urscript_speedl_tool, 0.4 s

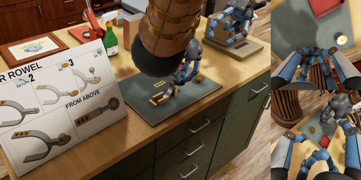R 369 493 989, -55 70 -46, -64 0 77, 65, tips 0 -42 179, 109 0 179, 0 43 179, 26 0 113. L 185 590 831, 0 100 -1, 56 1 83, 15, tips 0 17 178, 17 0 179, 0 -18 178, -18 0 178. Camera 1572, 0 62 78, 100 0 0

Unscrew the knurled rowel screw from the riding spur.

speedl(in_tool([0.000, 0.000, 0.000, 0.00, 0.00, 0.00]), a=5) # right
rq_move(170) # right
set_thumb([0.000, 0.000, 0.000]) # right
set_index([0.000, 0.000, 0.000]) # right
set_middle([0.000, 0.000, 0.000]) # right
set_ring([0.000, 0.000, 0.000]) # right
speedl(in_tool([0.002, -0.001, -0.002, 0.00, 0.00, 0.17]), a=5) # left
rq_move(236) # left
set_thumb([0.000, 0.027, 0.013]) # left
set_index([0.043, 0.000, 0.023]) # left
set_middle([0.002, -0.040, 0.021]) # left
set_ring([-0.040, -0.002, 0.020]) # left
